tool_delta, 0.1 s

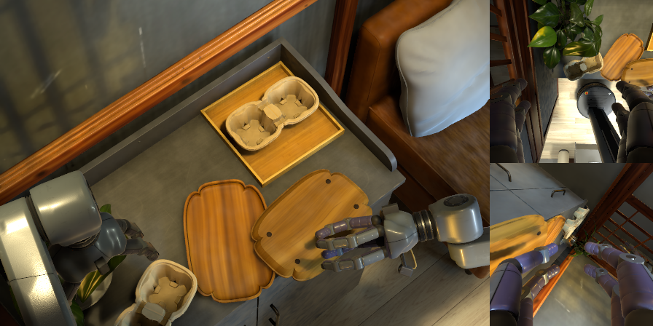R 163 1502 606, -96 22 -16, -7 -77 -64, 45, tips 22 -32 176, 22 32 176, -22 32 176, -22 -32 176. L -234 1236 452, 0 100 0, 78 0 62, 151, tips 22 88 176, 22 -88 176, -22 -88 176, -22 88 176. Camera 2431, 0 88 47, 100 0 0

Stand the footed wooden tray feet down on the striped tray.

R516503490490493505500i500499500m500500500r500500500 L500500500
